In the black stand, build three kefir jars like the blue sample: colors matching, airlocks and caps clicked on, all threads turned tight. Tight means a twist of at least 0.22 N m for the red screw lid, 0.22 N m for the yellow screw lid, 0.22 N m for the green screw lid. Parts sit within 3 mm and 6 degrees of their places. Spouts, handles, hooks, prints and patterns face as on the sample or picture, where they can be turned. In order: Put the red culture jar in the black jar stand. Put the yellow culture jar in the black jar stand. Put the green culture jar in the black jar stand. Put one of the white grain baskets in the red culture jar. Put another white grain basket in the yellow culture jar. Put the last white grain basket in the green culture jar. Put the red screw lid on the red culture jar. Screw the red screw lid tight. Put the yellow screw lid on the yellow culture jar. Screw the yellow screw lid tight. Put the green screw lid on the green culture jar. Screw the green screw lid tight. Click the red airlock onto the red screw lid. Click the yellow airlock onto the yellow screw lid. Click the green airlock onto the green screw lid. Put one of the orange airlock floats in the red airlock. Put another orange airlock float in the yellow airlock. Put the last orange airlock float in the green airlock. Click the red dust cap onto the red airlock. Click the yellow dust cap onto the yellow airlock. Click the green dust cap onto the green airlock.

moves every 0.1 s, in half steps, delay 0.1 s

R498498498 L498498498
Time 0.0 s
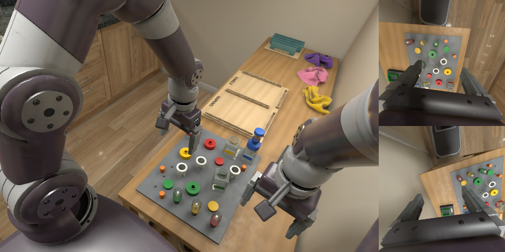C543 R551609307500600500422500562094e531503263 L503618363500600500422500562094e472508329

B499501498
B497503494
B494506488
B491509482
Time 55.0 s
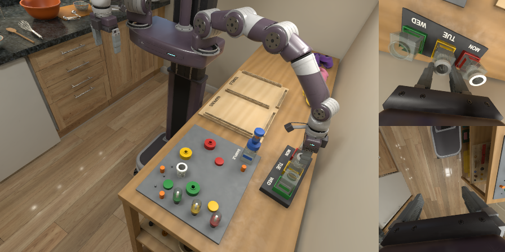C543 R427609479500600500585500448094e442502525 L627658389514599493545500589040e580564436

hold
hold
L498488504
L498472504
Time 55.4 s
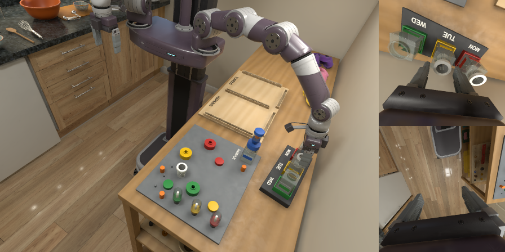C543 R427609479500600500585500448094e442502525 L628659389514599493545500589058e580564436

L492446502
L480418501
L450412500500502500500
L410424496498506498500
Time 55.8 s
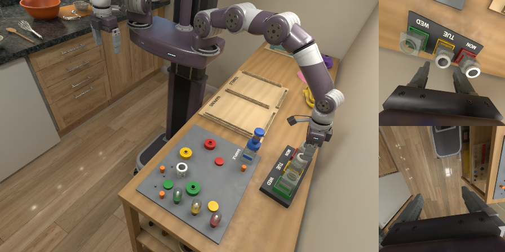C543 R427609478500600500585500448094e442502525 L626648389514599493545500589058e578555437

L380450494498508498500
L366476494500508498500
L361498493500508498500
Re500502500 L361512493500508498500e429466483
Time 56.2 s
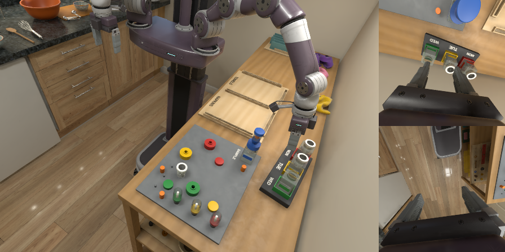C543 R427609479500600500585500448094e442502525 L602636387516598491549500587058e564537438

L364522495498508498500
L364528495498510498500
L362534495498510498500
L364538495498508498500
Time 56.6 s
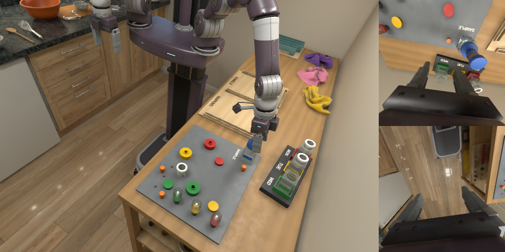C543 R427609478500600500585500448094e442502525 L573641385518598488555500584058e548532435

L366542494498508498500
L366548494498510498500
L370552494496510498500
L372556496496510500500
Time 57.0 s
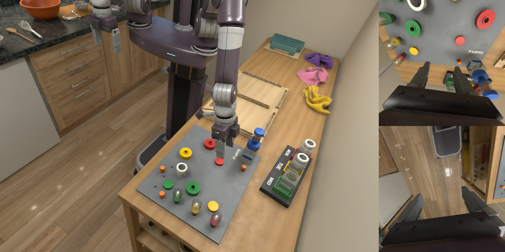C543 R427609478500600500585500448094e442502525 L544650383520597486560499580058e530537430

L382560498498510500500
L396562499498508498500
L420556500498506500500
L452542500498504500500
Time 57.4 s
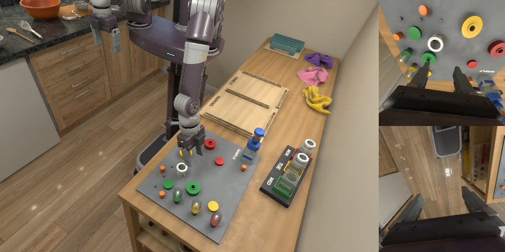C543 R427609478500600500585500448094e442502525 L519663382521596483565499576058e514548427

L478528501
L492514502498502502500
L500506502
hold
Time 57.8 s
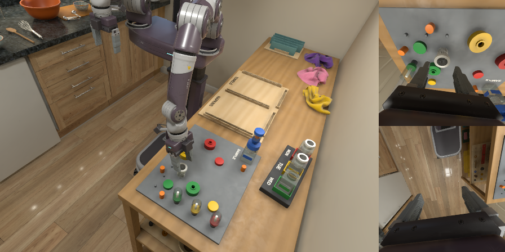C543 R427609478500600500585500448094e442502525 L512670382521596482566500575058e509555426

hold
hold
L498516502
L500530502
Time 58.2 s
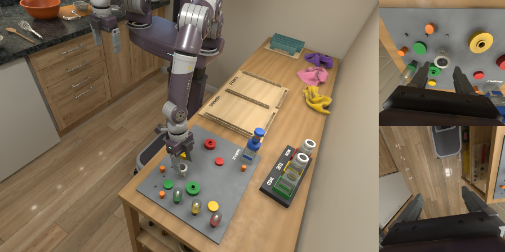C543 R427609479500600500585500448094e442502525 L512671381520596482566500575058e509555426

L500524500
L500512500
hold
hold
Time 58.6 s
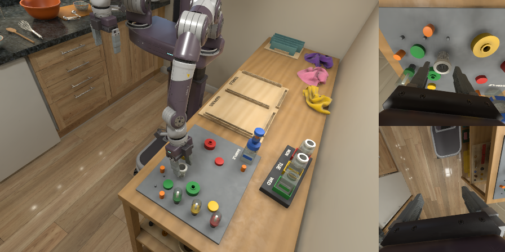C543 R427609478500600500585500448094e442502525 L512676381520596482566500575058e509560424

hold
L500498504500500500478
hold
L500498502
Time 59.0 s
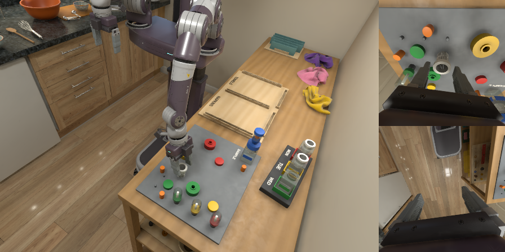C543 R427609479500600500585500448094e442502525 L512676381520596482566500575043e509560424

hold
L500490502
L500476502500500500494
L510452502
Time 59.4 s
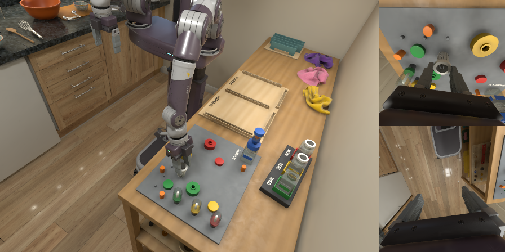C543 R427609478500600500585500448094e442502525 L512675381520596482566500575041e509559425

L526424499
L552414497
L584418492
L608432489
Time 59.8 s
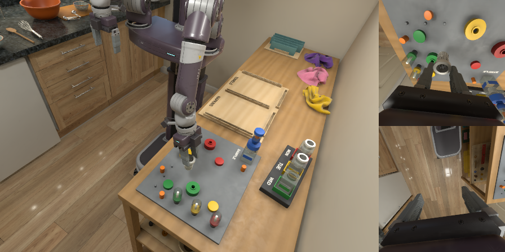C543 R427609479500600500585500448094e442502525 L520659380520596481567501575041e514547427

L619444486
L625454486
L628462488
L627466486
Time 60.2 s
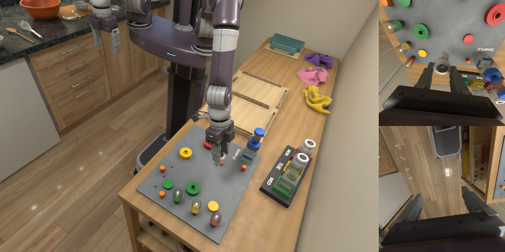C543 R427609478500600500585500448094e442502525 L546648377520596482567501575041e530538429

L627472486
L629476486
L630480488
L632482488
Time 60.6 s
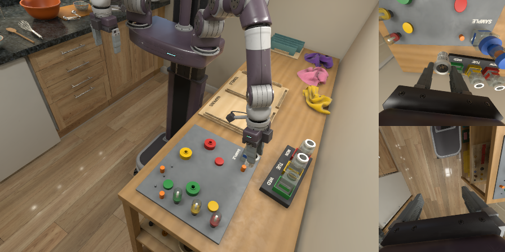C543 R427609478500600500585500448094e442502525 L574643373520596482566500575041e546537430

L631486486
L623492486
L610498489
L586504492
